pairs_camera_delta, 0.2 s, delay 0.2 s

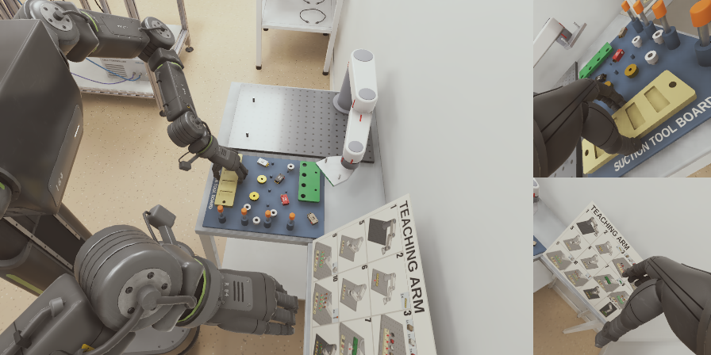R -23 166 435, -3 57 82, 100 -4 6, 81, tips 13 -10 103, 18 89 104, 3 90 105, -11 90 102, -24 88 86. L -106 2 953, -2 57 82, -99 -10 4, 47, tips 13 -8 105, 20 -68 105, 5 -69 105, -8 -34 54, -18 -33 49. Base. Camera 807, 2 -57 -82

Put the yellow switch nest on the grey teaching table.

R: position x=+0 y=+0 z=+0 rotation rx=-0.1 ry=+0.0 rz=+0.0 thumb thumb_x=+0 thumb_y=+0 thumb_z=+0 | L: position x=+4 y=-20 z=-6 grip=-17 thumb thumb_x=+1 thumb_y=-24 thumb_z=-5 index index_x=-1 index_y=+15 index_z=-3 middle middle_x=+0 middle_y=+13 middle_z=-3 ring ring_x=+0 ring_y=+0 ring_z=-3 little little_x=+1 little_y=-1 little_z=-3 | base forward=+0 left=+0 turn_left=+0.0
